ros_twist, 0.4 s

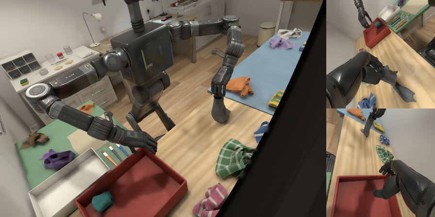R 354 -360 992, 3 4 -100, 53 85 5, 59, tips 15 10 124, 21 84 125, 4 84 125, -13 85 122, -27 87 110. L 391 117 1011, 0 -2 -100, 0 100 -2, 0, tips 17 -42 121, 20 -58 124, 4 -56 124, -13 -54 122, -28 -56 109. Base. Camera 843 -561 1619, -63 44 -64, 68 72 -17

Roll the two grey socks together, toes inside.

right_twist: {linear: {x: 0.000, y: -0.001, z: 0.000}, angular: {x: 0.00, y: 0.00, z: 0.00}}
right_gripper: {position: 0.059}
right_thumb: {thumb_x: 0.000, thumb_y: 0.000, thumb_z: 0.000}
right_index: {index_x: 0.000, index_y: 0.000, index_z: 0.000}
right_middle: {middle_x: 0.000, middle_y: 0.000, middle_z: 0.000}
right_ring: {ring_x: 0.000, ring_y: 0.000, ring_z: 0.000}
right_little: {little_x: 0.000, little_y: 0.000, little_z: 0.000}
left_twist: {linear: {x: 0.001, y: -0.116, z: -0.116}, angular: {x: -0.13, y: 0.01, z: 0.02}}
left_gripper: {position: 0.000}
left_thumb: {thumb_x: 0.000, thumb_y: 0.000, thumb_z: 0.000}
left_index: {index_x: 0.000, index_y: 0.000, index_z: 0.000}
left_middle: {middle_x: 0.000, middle_y: 0.000, middle_z: 0.000}
left_ring: {ring_x: 0.000, ring_y: 0.000, ring_z: 0.000}
left_little: {little_x: 0.000, little_y: 0.000, little_z: 0.000}
cmd_vel: {linear: {x: 0.000, y: 0.000}, angular: {z: 0.000}}
